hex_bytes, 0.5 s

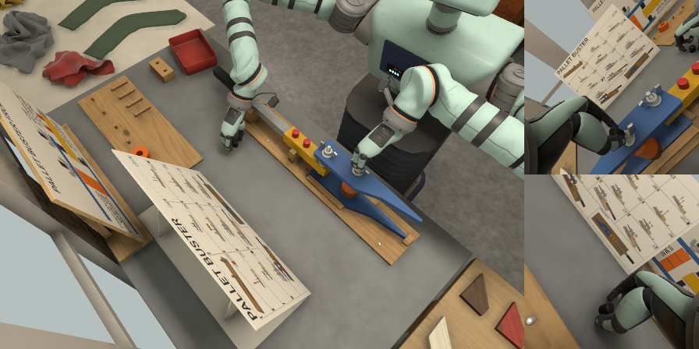R -86 804 553, 3 100 1, -62 3 -78, 16, tips 12 19 105, 13 60 106, 5 36 62. L 208 661 400, 0 100 0, 75 0 66, 4, tips 13 -27 104, 13 -50 105, 5 -37 56. Base. Camera 1669, -1 87 49, 100 1 0

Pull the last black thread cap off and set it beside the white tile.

800800800800800800CC88008008008008008008008008007FF7FE7B9800800800FFF7FC84E81B7F17B38258017F27E3800800800
